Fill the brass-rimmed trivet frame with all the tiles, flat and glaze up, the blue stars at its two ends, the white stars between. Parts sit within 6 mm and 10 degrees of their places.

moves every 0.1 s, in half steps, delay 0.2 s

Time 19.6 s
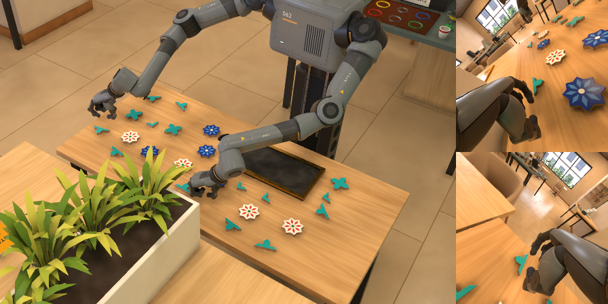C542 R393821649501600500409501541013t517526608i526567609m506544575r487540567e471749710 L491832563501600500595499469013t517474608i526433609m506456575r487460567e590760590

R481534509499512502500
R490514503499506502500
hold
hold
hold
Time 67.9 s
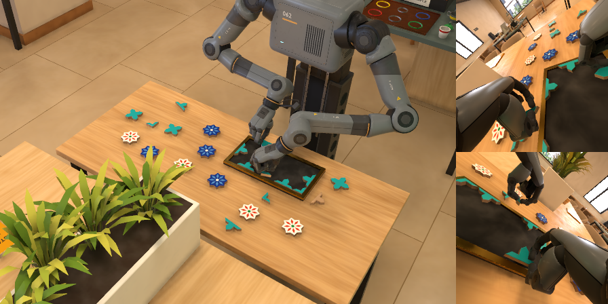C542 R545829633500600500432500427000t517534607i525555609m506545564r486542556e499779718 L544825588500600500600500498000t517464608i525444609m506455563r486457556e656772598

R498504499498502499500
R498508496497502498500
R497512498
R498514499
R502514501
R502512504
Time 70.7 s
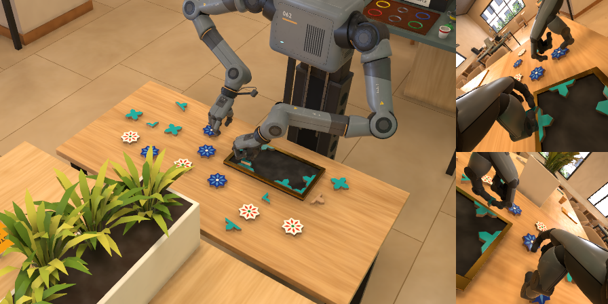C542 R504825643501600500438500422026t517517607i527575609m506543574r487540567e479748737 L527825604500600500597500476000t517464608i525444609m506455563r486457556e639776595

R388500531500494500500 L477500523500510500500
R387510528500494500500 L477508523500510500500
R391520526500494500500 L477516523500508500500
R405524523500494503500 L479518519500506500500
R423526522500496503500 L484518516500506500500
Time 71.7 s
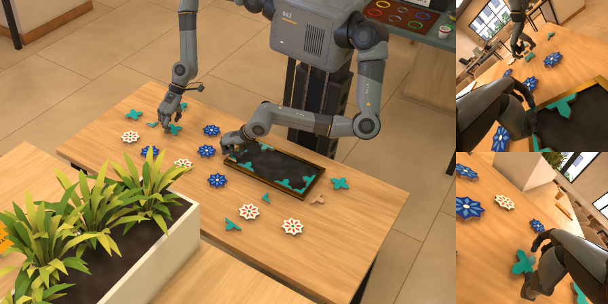C542 R458832656500600500445500417026t517517607i527575609m506543574r487540567e476725743 L516830613500600500593500463000t517464608i525444609m506455563r486457556e626778596

hold
hold
R501506498 L514490505496500502500
R502512497 L523484509495498504500
R503514500 L520492507496498502500
R502514501 L509504504497498500500
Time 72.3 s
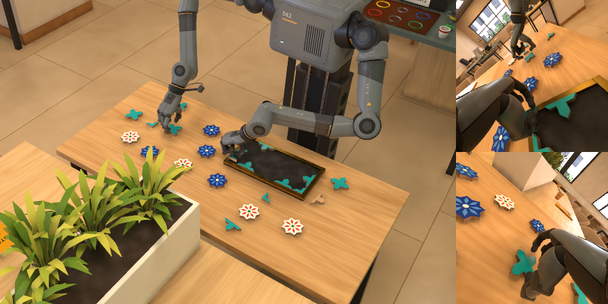C542 R458833655500600500445500417026t517517607i527575609m506543574r487540567e476726743 L517830614500600499593500463000t517464608i525444609m506455563r486457556e628778596

R501514498 L503510500
R500510500 L498512499
R500506500 L498512499
R500504500 L497510500
L496508499
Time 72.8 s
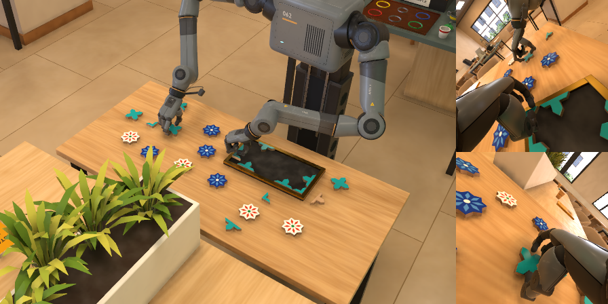C542 R458837655500600500445500417026t517517607i527575609m506543574r487540567e476729742 L520830614499600497593500464000t517464608i525444609m506455563r486457556e631778597

L496504499
hold
L498500499
hold
hold
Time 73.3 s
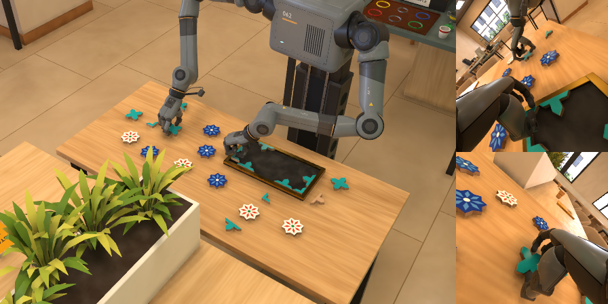C542 R458837655500600500445500417026t517517607i527575609m506543574r487540567e476730742 L519832614499600497593500464000t517464608i525444609m506455563r486457556e630779597

Rt500502500i500497500 L500498500t500495498i499505497
Rt500508500i499492500 Lt500498499i500502499
Rt500509501i499494500 L500496500t500501500i500499500
Rt500502500i500498499r500500499 Lt500502500i500498500
Rt501503499i500497498m500500497r500500497 L502492501t500503500i500497500
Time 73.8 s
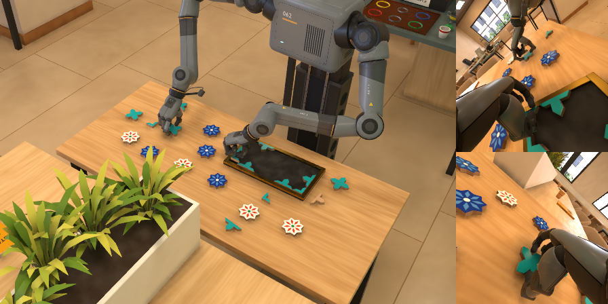C542 R458837655500600500445500417022t517519607i526572609m506543574r487540567e476730742 L519832614499600497593500464000t517464608i525444609m506455563r486457556e630779597

R500498500t501505498i500494497 L503486500i500497500m500501504r500501503
R501492498m500500497r500500497 L510480493500494500500t501507500i501493500m500500506r500501505
R504486498t501507498i499493498m500500497r500500497 L523476485503486500500t501510501i501489500m500500506r500501505
R515466493500498500500m500500497r500500497 L546478469503474500500t500509501m500500506r500501505
R529448486500494500500m500500497r500500497 L567484454504464498500m500501505r500501505
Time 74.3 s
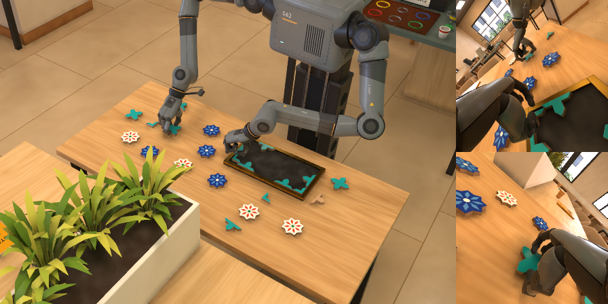C542 R458837655500600500445500417018t517522608i526571609m506543572r487540564e476729742 L520829614499600497594500466004t517468608i525440609m506456567r487458559e631778597

R558450473500488500500m500500497r500500497e493468493 L581492447506458499500t500502499m500501504r500501504
R585464460500482500500e492492487 L584496444506454499500r500501503
R596480451502478501500m500500497r500501498e492518484 L584500444506452499500
R603494448500478500500e490538476 L583500441506452499500m500500501
R604498446500478500500 L583500441506454499500
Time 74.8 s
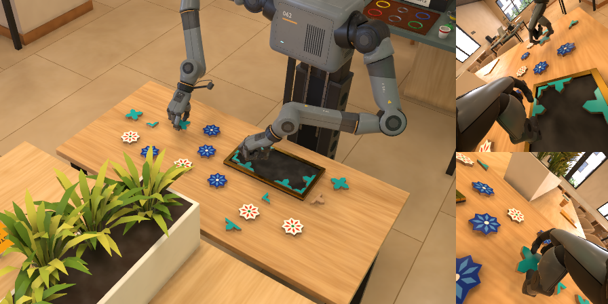C542 R471826649500600500452500412018t517522608i526571609m506544567r487540559e475723741 L538825602500600501600500500017t517477608i526431609m506456574r487460566e651778603

R606500448500478500500m500501498r500501499 L585502443506454499500
R606500448500478500500 L585502442504452501500
R606500448501478498500 L584500444504452501500
R605500449501478498500e502564442 L584500444504454501500
R603502448498478499500e505562435 L585502442504454501500
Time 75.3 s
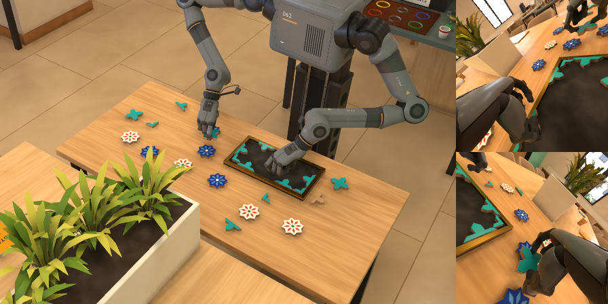C542 R499825635499600500472500404019t517522608i526571609m506544564r487542557e473738733 L561825586498600506590499544017t517477607i526431609m506456575r487460567e671773616

R604506446498478499500 L585510442503454502500
R600510448500478500500 L581518445505454503500
R588510455500480500500 L571522452503460502500
R571510465500484500500 L558522460502468501500
R545508478e512522462 L537516475502478501500
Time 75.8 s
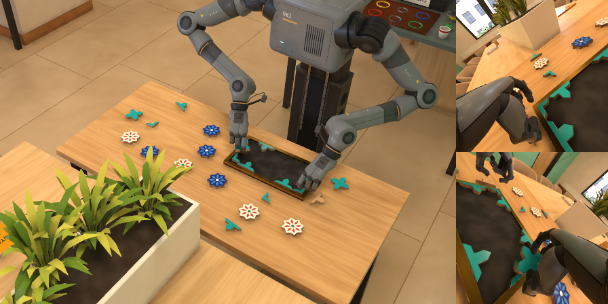C542 R528826621500600500493500400019t517522608i526571609m506545563r487542557e475756714 L584827570492599509562498578017t517477607i526431609m506456575r487460567e680769630

R524508490498496499500 L518512488500488500500
R508504496 L507506497
hold
L500500500
hold
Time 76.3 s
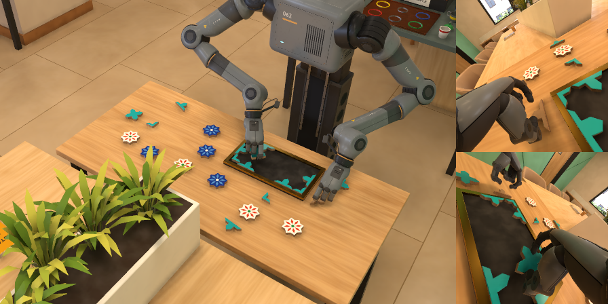C542 R539829615500600500501500400019t517522608i526571609m506545563r487542557e479762705 L594831564489599509547497588017t517477607i526431609m506456575r487460567e680770636

hold
hold
R500508503503500500500t502510497i499490496r500501499 L500506497509498511500
R498518506t502511497i499489496 L502514494519496521500
R499520504 L503518495520498524500
R500516500 L502518497520500524500
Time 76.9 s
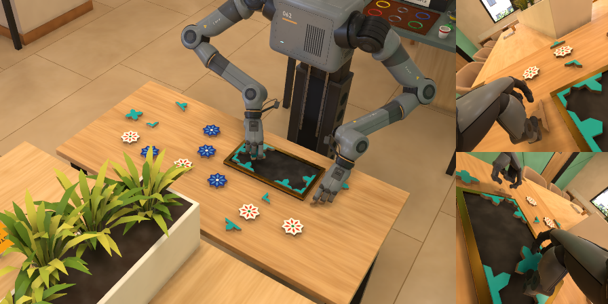C542 R539830616500600500501500400019t517522608i526571609m506545563r486543557e479762705 L593832564484598513546496588017t517477607i526431609m506456575r487460567e681770636

R500512500 L501518498520500524500
R500512500 L501518498517500522500
R500508500 L500518500509500511500
R502504501 L500518500
L500514500
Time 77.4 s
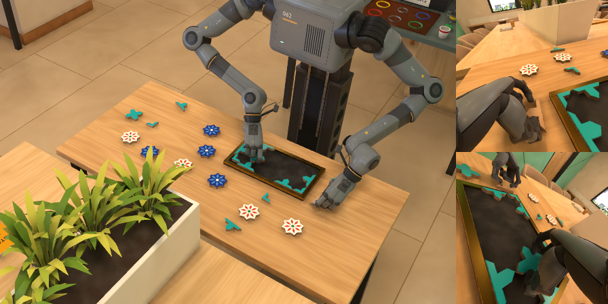C542 R539834616500600501501501400019t516522608i526570609m506545563r486543556e480764706 L593837564464589529547490588017t517477607i526431609m506456575r487460567e684765630

L500510500
L500508500
R500502500 Lt500498500i500503500
Lt500495500i500505500
hold
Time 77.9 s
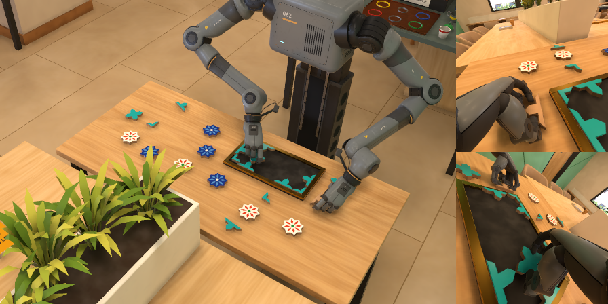C542 R539834616500600501501501400019t516522608i526570609m506545563r486543556e480764706 L593840564464588530547490587017t517477607i526431609m506456575r487460567e683766629

Li500505500
Li500505500
Lt500498500i500505500
Lt500502500i500501499
Rt503512496 Lt501498499i500503498m500500499r500500499
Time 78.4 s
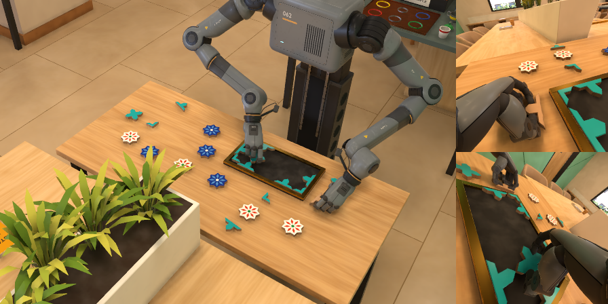C542 R539834616500600501501501400019t516522608i526570609m506545563r486543556e480764706 L593840564464589530547490587009t517472607i525438609m506456575r487460567e683766629

Lt501493498i500507496m500500497r500500497
Lt501490496i499509495
L500500500t501493497i500507496m500500497r500500497
Lt501495499i500506498m500500497r500500497
Lt501496499i500505498m500500497r500500497
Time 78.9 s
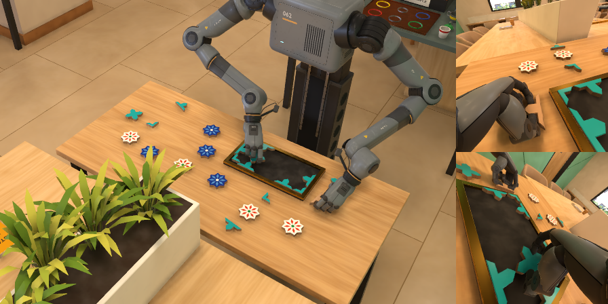C542 R539834616500600500501500400019t516522608i526570609m506545563r486543556e480764706 L593840564464589530547490587007t517471607i525439608m506456572r487460564e683766629

Lt500496499m500500497r500500497
L500498500m500500497r500500497
L500492500m500500497
L500486500m500500497r500499498
L500482500
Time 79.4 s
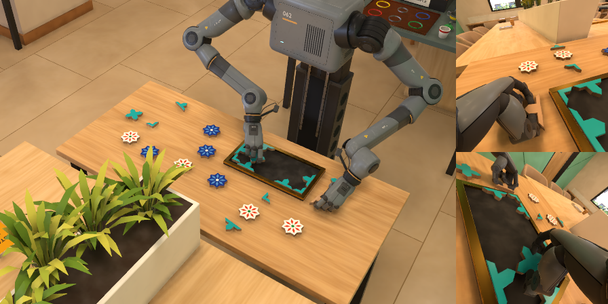C542 R539834616500600500501500400019t516522608i526570609m506545563r486543556e480764706 L593839564464589530547490587007t517471607i525439609m506456568r487460559e683766630

L500478500m500499498r500499498
L503478495496500495500
L508482489489500487500
L515488479480500476500t501496499m500500499r500498499
L522494469471500465500
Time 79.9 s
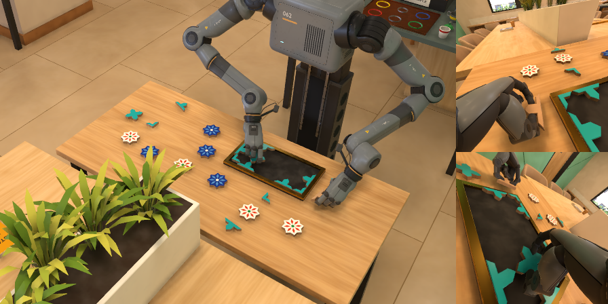C542 R539834616500600500501500400019t516522608i526570609m506545563r486543556e480764706 L594834563467590527547491588008t517471607i525439609m506455564r487459557e684764630

L523496465466500459500
L524496463461500455500t502495498i500507497
L525496461461498455500t502493498
L525498461462498453500t501492497i499509496
L526500460462500453500t501491496
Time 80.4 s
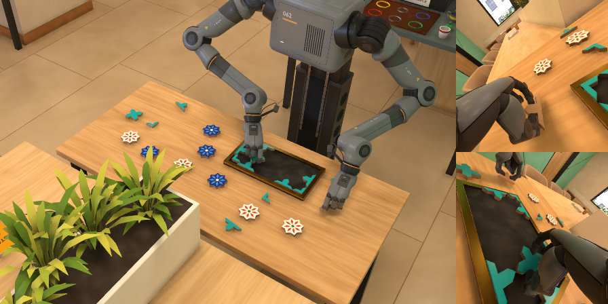C542 R539834616500600500501500400019t516522608i526570609m506545563r486543556e480764706 L601833553501600498546501589008t517471607i525439609m506455564r486457556e680770633

L527500462462500453500t501490496i499510495
L527498462462500453500t502490496e479514485
L524498463461500455500e481512479
L521500466466500461500t502492497i499509495
L517500473473500469500t502495498i500506497
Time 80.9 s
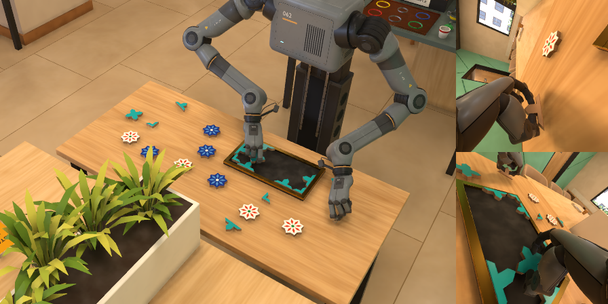C542 R539834616500600500501500400019t516522608i526570609m506545563r486543556e480764706 L610832541543583465548512587007t517471607i525439609m506455564r486457556e673776631

L513500482483500478500t501496499i499505498
Rt504512496 L506502492493500490500
L502506497495500497500
L501514498498500499500
L500514500
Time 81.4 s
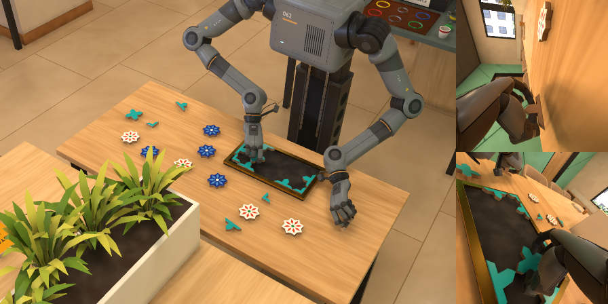C542 R539834616500600500501500400019t516522608i526570609m506545563r486543556e480764706 L614832536559564451551517584008t517471607i525439609m506455564r486457556e669778627

L500512500
L500510500
hold
hold
L500502500
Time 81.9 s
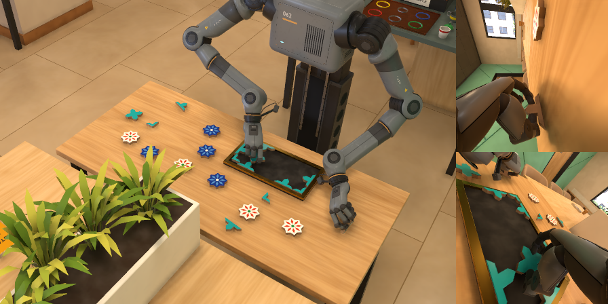C542 R539834616500600500501500400019t517522608i526570609m506545563r486543556e480764706 L614835535559564451551517584008t517471608i525439609m506455564r486457556e668778627

hold
L500502500
Rt503509497i499492497 Lt501497499i500504498
Rt501503499i500497499 Lt500499499i500501499
R500500500t500499500i500501500 L500504500t500501500i500499500
Rt500498500 Lt500502500i500499500
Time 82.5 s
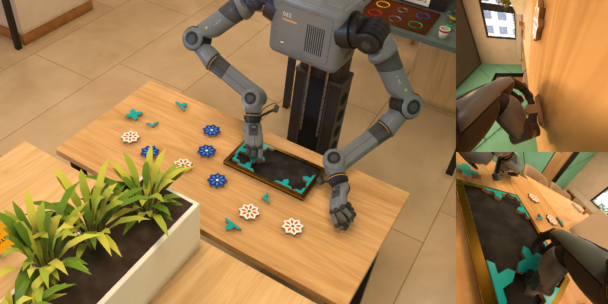C542 R539834616500600500501500400019t517522608i526570609m506545563r486543556e480764706 L614835535559564451551517584008t517471608i525439609m506455564r486457556e668778627

R500498500t500497500i500503500 Lt500503500i500498500
R500492500t500497500i500503500 Lt500503500i500497500
R497484500500502500500t501503500i500497500m500499511r500497511 L500498500t500505500i501492500m500500502r500501502
R490472510500504500500t500510500i499491500 L500490500503502502500i501492500m500500506r500502506
R478464524500510500500t501503500i500499500r500498508 L501482498505502506500t500502500i500495500r500503506
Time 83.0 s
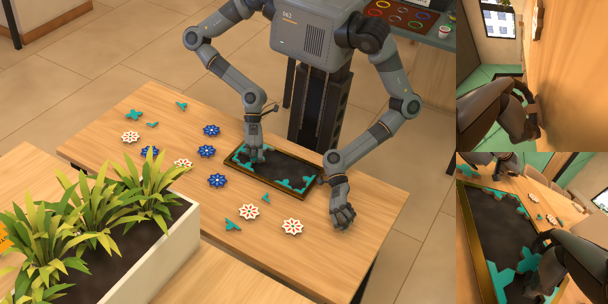C542 R539833616500600501501501400023t517519608i526573609m506545563r486543556e480764706 L614835536559564451551517584012t517474607i525437609m506455564r486457556e668779627

R456468545500518500500t501504499i500496498m500501501r500500501 L501476498512504511500i500499500m500500506r500502507
R437476565500526500500t500500499i499496500m500500501r500500501e482454573 L503470500517506514500m500500505r500501505
R427486578500530500500t500501500i500495500m500500501e486444586 L504470501521506519500m500501505
R422494582499532502500t500502501i500496501r500500501e495440590 L508472499523508523500t501497500i500503500r500500502
R421500584500534503500t500503500e501438584 L513480495524508525500t500495500i499505500m500500502
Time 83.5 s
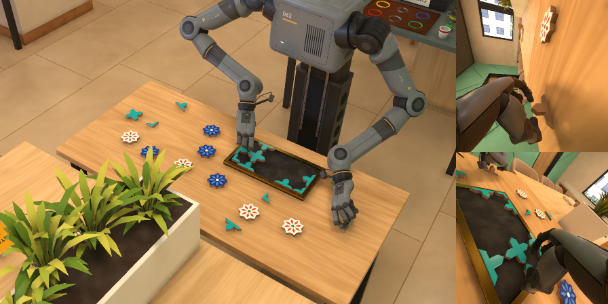C542 R530826625501600501487501401012t518526607i526566608m506544574r487540566e477756718 L614831535552573455553514584018t517478607i526430609m506456571r487460565e672776628

R419502583502534501500t500504500e502428577 L516486494526508526500i499505500
R421500581500532500500t500500499i500498499e505422565 L519494494526510526500t500497500i500505500
R421500581500532500500t500504498i499495497m500500498r500500498e507416556 L520500492527510524500i499505500
R421500584500532500500t499500500i500500499m500501500r500500499e509414543 L520502492527508524500t500498500
R421500584499534502500t500502499i500498499m500500499e509418529 L521504495526508526500t500498500
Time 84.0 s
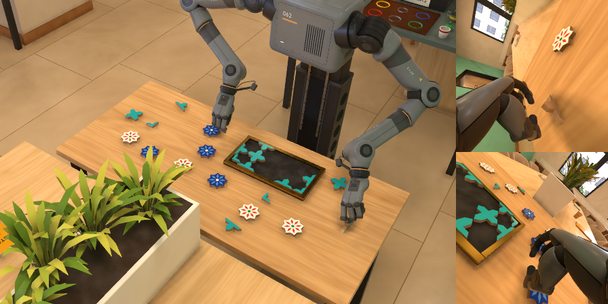C542 R508825648501600500457500410007t518529608i525562609m506544575r487540567e476737740 L617827535530591472557507582011t517473607i526436609m506456575r487460566e682766626

R421500581499534502500t500500501i500503502m500500501r500500501e507420517 L518504496526508526500t500497500e518468488
R421500581500534500500 L515504496524506522500t500501500e521440463
R419500583500534500500 L507504497519506518500t500499499i500503498m500500499r500500499
R421502581502534501500 L507502497515504513500t500499500i500500499m500501500r500500501
R421510581502532501500 L504500498509502509500t500499500i500501500m500500499r500499500
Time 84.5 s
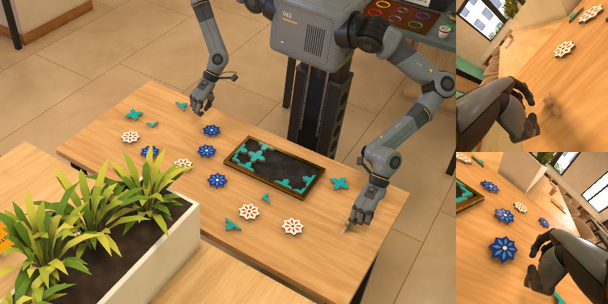C542 R486825671500600500431500428005t517530607i525561609m506544574r487540566e479714748 L621828534507600493562501578006t517470608i525439609m506456575r487460566e690751619

R421520581499532502500 Lt501496499i500503499m500500498r500500499
R432526572500530500500 Lt500499500i500500501m500499500r500499500
R445526557500524500500 L499500502i500498501m500500501r500500501
R465522536500514500500 Lt499500501r500500501
R483514517500508500500
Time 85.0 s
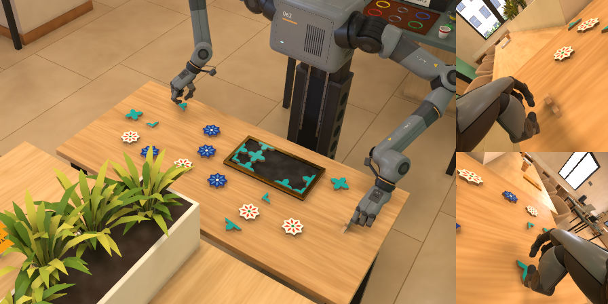C542 R465829692500600500412500452006t517530607i525562609m506544575r487540567e481704747 L622828534500600500564500577002t518468607i525442608m506456573r487460566e691744614

R494506505
R499502502
hold
hold
R500500500
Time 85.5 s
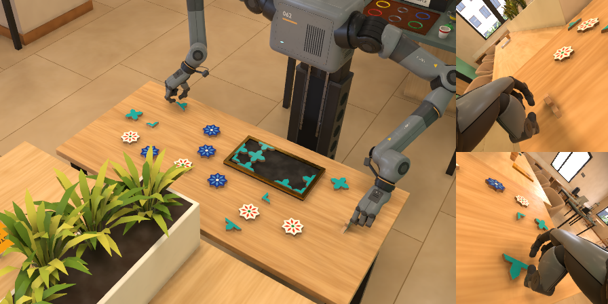C542 R460832697500600500409500459006t517530607i525562609m506544575r487540567e480705748 L622828534500600500564500577004t517468608i525439609m506456575r487460567e691744614

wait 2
R502506501 L495512504500498500500
R503514502500502500500 L491526506500496500500
R504516501 L491530506
R502514501 L495526504
R500512500 L495520504
R500510500 L494512505
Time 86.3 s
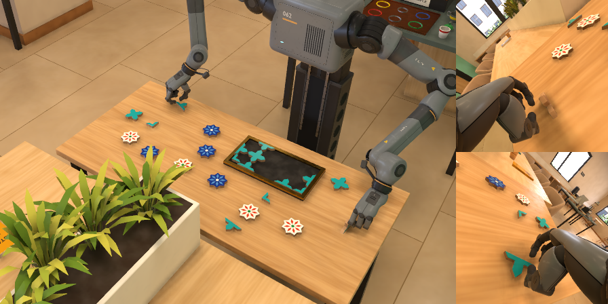C542 R461835698500600500409500460006t517530607i525562609m506544575r487540567e480708749 L620833535500600500562500578004t517468608i525439609m506456575r487460567e690749615

R500506500 L493506507
L491502509
R500502500 L491500509
L493500507
L491500506
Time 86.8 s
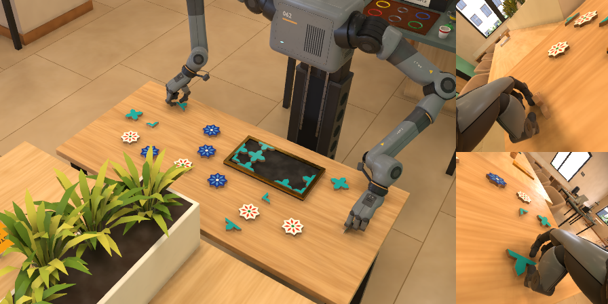C542 R461837698500600500409500460006t517530607i525562609m506544575r487540567e480711749 L619836536500600500562500578004t517468608i525439609m506456575r487460567e688752617

L490498507
L493496507
L494494505
L494488505
L495482504
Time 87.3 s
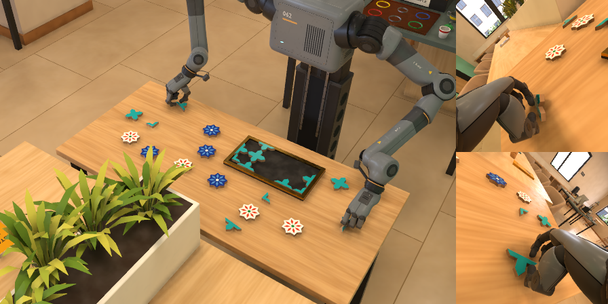C542 R461837698500600500409500460006t517530607i525562609m506544575r487540567e480711749 L616835538500600500562500578004t517468608i525439609m506456575r487460567e688754618

L498474503
L499468502
L500480500
hold
hold
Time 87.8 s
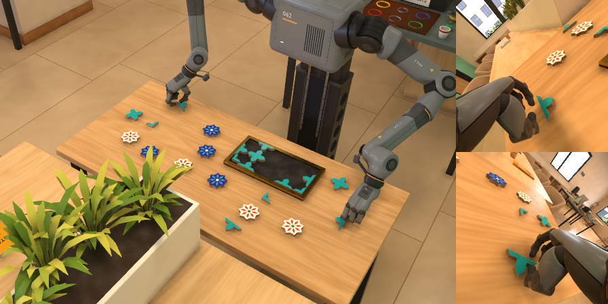C542 R461837698500600500409500460006t517530607i525562609m506544575r487540567e480711749 L615830539500600500562500578004t517468608i525439609m506456575r487460567e690751618

hold
L500498500
hold
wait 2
Rt500506500i500495500 L497492498500504500500t500502500i500499500
L493484495500510500500
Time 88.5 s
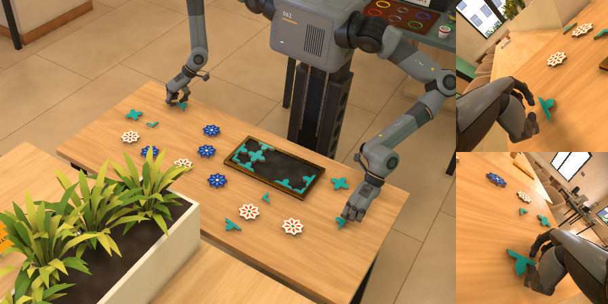C542 R461837698500600500409500460006t517530607i525562609m506544575r487540567e480711749 L615828539500600500562500578004t517468608i525439609m506456575r487460567e690750618

Ri500495500 L490484490500520500500i500499500
Ri500495500 L485488487500530500500
R500498500t500502500i500495500 L482494484500534500500
Rt500499499i500498498 L483498486500534500500
R500494500t501502498i500497497m500500498r500500498 L486498485500536500500
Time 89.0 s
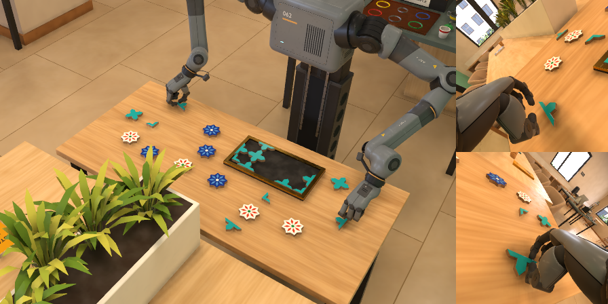C542 R461837698500600500409500459000t517536608i525557609m506544575r487540567e480711749 L613825537500600500573500568006t517470608i525438609m506456575r487460567e690742610

R501486498m500500497r500500497 L489498487501536498500
R511468488t501506498i500495498 L490498490501534498500
R521450473502498501500m500500497r500500497 L489500492502536501500
R541452448500494500500t501507497i500494497m500500497r500500497 L489500492502536501500
R558464426500492500500t501507497m500500497r500500497 L489500495500536500500
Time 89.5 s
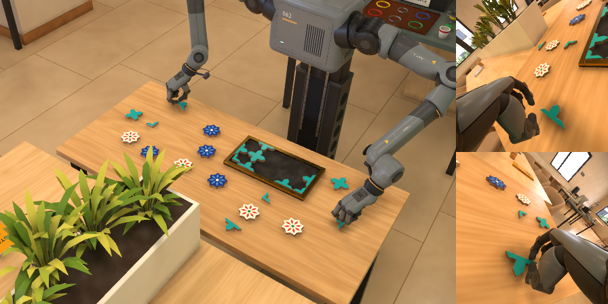C542 R461833697500600500409500460000t517535607i525555609m506544572r487540564e480707748 L609825534501600500592499540006t517470608i525438609m506456575r487460567e684730595

R568480411500490500500t501508496i499493496m500500497r500500497 L491500499500538500500
R573494407500490500500m500500497r500500497 L491498499500538500500
R571500406500490500500 L492498501501536498500
R571502406500488500500m500500497r500501498e490604486 L494498501501536498500
R574502406500488500500e490608469 L496500502500536500500
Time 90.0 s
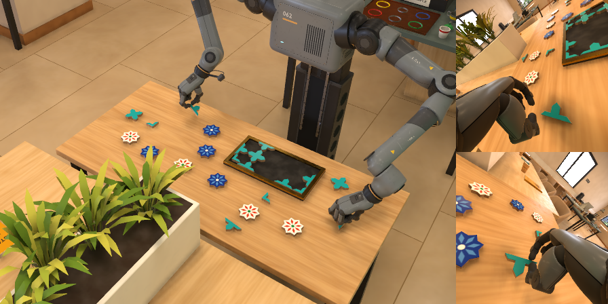C542 R477825676500600500412500453000t517535608i525555609m506544567r487540560e479713748 L606825533500600500600500506006t517470608i525438609m506456575r487460567e680737592

R575500404500490500500 L498504503500536500500
R575500404500490500500m500501498r500501499 L499514504501536498500
R574500406498490499500 L499526509501536498500
R573500404498490499500e512598420 L499530509500530500500
R573500404500490500500e516586408 L501530506500524500500
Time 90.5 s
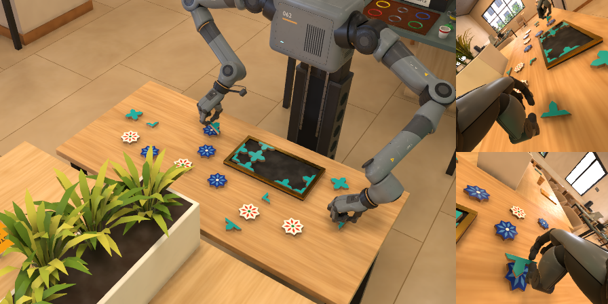C542 R497825650500600501417500444000t517535608i525555609m506544564r487541557e478744739 L605826533500600501596500471006t517470608i525438609m506456575r487460567e674743589

R573500404500488500500e522576403 L500524503500516500500
R574500406498488499500e529566400 L500520503501508498500
R574500406498490499500e534556399 L502510501
R574500406498490499500e541546397 L502502501500500500500
R574504406500490500500e544536399
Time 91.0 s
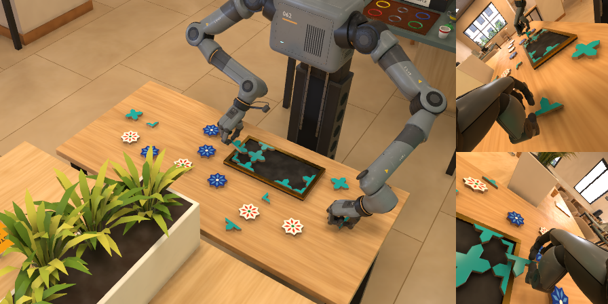C542 R517825624500600500424500435000t517535608i525555609m506545563r487542557e484767714 L605834535500600501588500453006t517470608i525438609m506456575r487460567e668749587

R572510409500490500500e548526404
R561512421498490499500e544516421
R548512436498492499500e537508438
R531510460
R517506480498498499500
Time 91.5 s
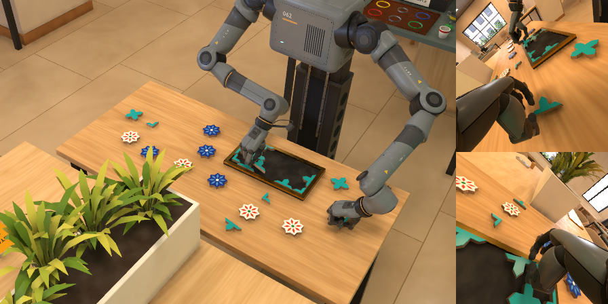C542 R537827599499600500430500428000t517535608i525555609m506545563r487542557e496776687 L605834535500600501588500452006t517470608i525438609m506456575r487460567e668749587

R507504493
hold
hold
hold
hold
R496500502494500488500 L500504503
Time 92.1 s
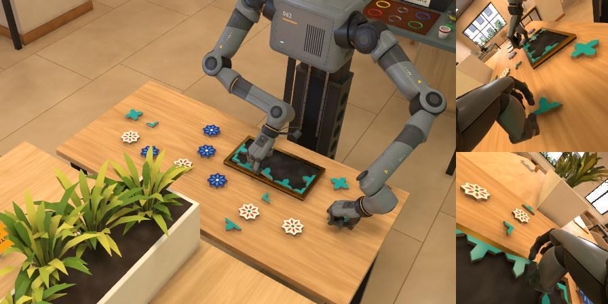C542 R542829593500600500432500427000t517535608i525555609m506545563r487542557e500777681 L605834535500600501588500453006t517470608i525438609m506456575r487460567e668749587

R495502504485500477500 L499508504497500500500
R494504505482502473500 L499512504
R495504507484502474500 L500512503
R496508502485500480500e485496536 L502512501
R497514500489500485500 L500510500
